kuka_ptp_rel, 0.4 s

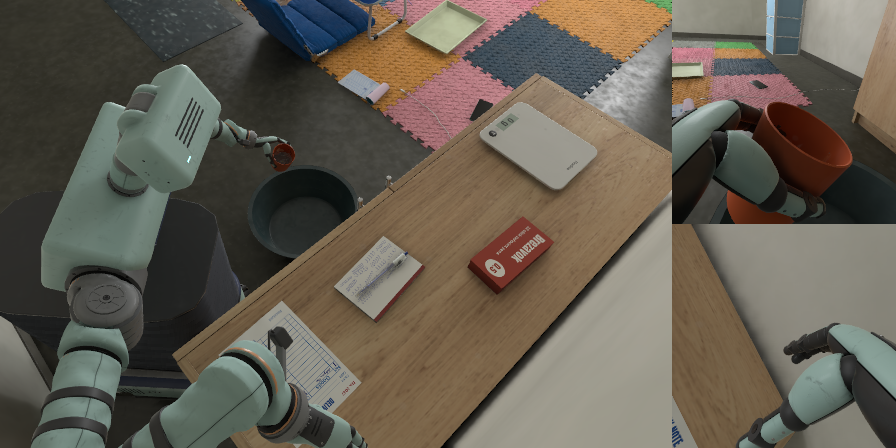R joints 104 109 -43 112 -129 111 -162, 553 -397 935, 0 0 -100, 93 -37 0, 81, tips 13 -10 103, 18 89 104, 3 90 105. L joints -1 40 4 46 -15 50 91, 324 567 347, 59 -50 -64, -68 -73 -6, 66, tips 13 0 105, 17 -79 105, 3 -78 105. Torso joints 22. Camera 567 -484 1626, -3 53 -85, 100 5 0

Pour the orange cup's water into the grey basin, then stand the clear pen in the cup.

L: PTP_REL {A1 -1.17, A2 -1.75, A3 1.46, A4 6.84, A5 0.37, A6 -17.96, A7 -2.11}
L: GRIP(50.3)
